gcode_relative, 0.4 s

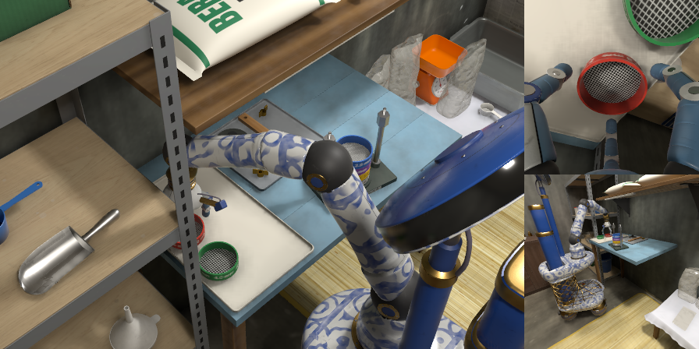R 546 149 800, 6 2 -100, 11 99 3, 108, tips 0 -62 147, 53 31 147, -54 31 147. Base. Camera -276 771 2091, 46 -49 -74, -74 -68 0

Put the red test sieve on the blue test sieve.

G91 G1 X-0.5 Y-0.1 Z-7.0 A0.0 B0.0 C0.0 S108.1
